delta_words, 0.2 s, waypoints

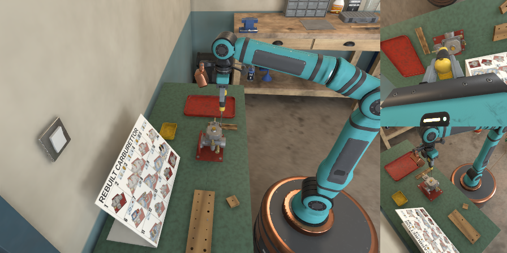R 113 579 840, 0 100 -1, -16 0 -99, 31. Camera 871, -3 66 75, 100 4 0

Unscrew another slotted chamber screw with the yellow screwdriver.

R away 1 cw 25 close 9
